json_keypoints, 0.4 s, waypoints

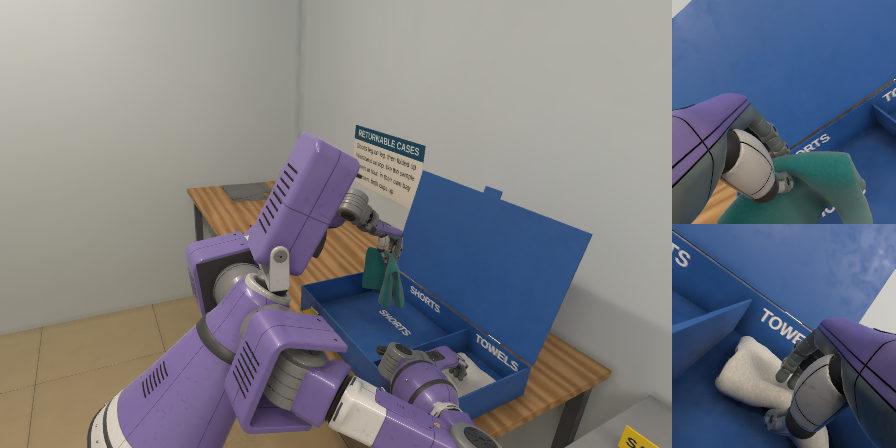R 547 -117 40, 48 0 -88, 88 0 48, 31, tips 15 24 124, 21 70 125, 4 70 125, -12 70 122. L 536 151 252, 15 1 -99, -99 1 -15, 5, tips 10 -38 123, 20 -57 125, 3 -59 126, -13 -53 122. Base. Camera -162 -718 789, 47 80 -37, 87 -48 6
{"right": {"points": [489.8, -117.3, 145.3, 524.7, -116.9, 27.6, 569.8, -116.9, 52.2], "thumb": [15.2, 23.7, 124.4], "index": [20.8, 69.9, 125.5], "middle": [4.3, 70.2, 125.0], "ring": [-12.4, 70.5, 121.7]}, "left": {"points": [518.2, 150.7, 371.1, 523.8, 151.4, 250.6, 548.6, 151.2, 254.3], "thumb": [10.1, -38.2, 123.4], "index": [20.0, -57.4, 125.3], "middle": [3.1, -59.2, 125.9], "ring": [-13.0, -53.2, 121.9]}, "base": [0.0, 0.0, 0.000]}

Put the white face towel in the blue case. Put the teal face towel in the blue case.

{"right": {"points": [478.0, -116.7, 151.2, 505.0, -116.6, 30.8, 556.6, -116.5, 56.1], "thumb": [14.5, 20.5, 124.4], "index": [20.7, 73.0, 125.2], "middle": [4.3, 73.4, 125.0], "ring": [-12.4, 73.7, 121.7]}, "left": {"points": [517.9, 150.8, 371.2, 526.3, 151.4, 251.1, 546.0, 151.3, 254.1], "thumb": [18.8, -67.6, 110.0], "index": [19.8, -40.5, 118.2], "middle": [4.2, -47.7, 120.6], "ring": [-12.7, -51.3, 121.1]}, "base": [0.0, -0.1, 0.000]}
